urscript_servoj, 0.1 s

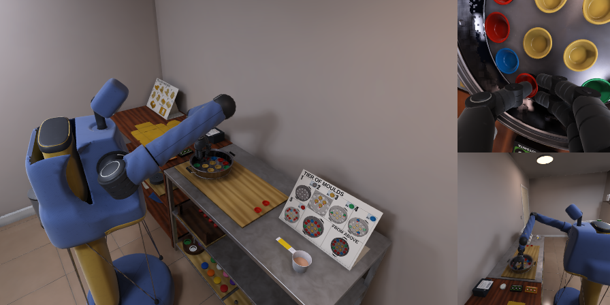R joints 113 -6 -114 102 -58 3 -7, 654 277 49, 21 10 -97, -88 -42 -24, 4, tips 0 -14 176, 15 13 178, -15 13 178. Torso joints 584. Base. Camera 60 -1252 1093, 39 76 -52, 90 -44 2
servoj([1.9765, -0.1084, -1.9918, 1.7845, -1.0059, 0.0577, -0.1259])
rq_move(248)
set_thumb([0.000, -0.014, 0.176])
set_index([0.015, 0.013, 0.178])
set_middle([-0.015, 0.013, 0.178])
set_torso([0.584])
set_base([0.000, 0.000, 0.0000])

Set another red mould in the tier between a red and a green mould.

rq_move(238)
set_thumb([0.000, -0.017, 0.176])
set_index([0.015, 0.016, 0.178])
set_middle([-0.015, 0.016, 0.178])
set_base([0.000, 0.000, -0.0002])
